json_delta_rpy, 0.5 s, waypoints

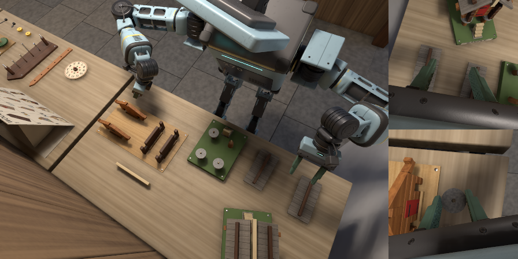R 381 -419 63, 13 -45 -89, -96 -30 1, 42. L 462 361 206, 55 0 -84, 0 -100 0, 60. Base. Camera 798 187 969, -37 -26 -89, -49 87 -5

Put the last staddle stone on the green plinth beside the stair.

{"right": {"position": {"x": 36.5, "y": 179.1, "z": 56.1}, "rotation": {"roll": 0.0, "pitch": -0.2, "yaw": 32.2}, "grip": 0.31}, "left": {"position": {"x": 0.5, "y": 0.2, "z": -0.2}}, "base": {"forward": 0.0, "left": 0.1, "turn_left": 0.0}}
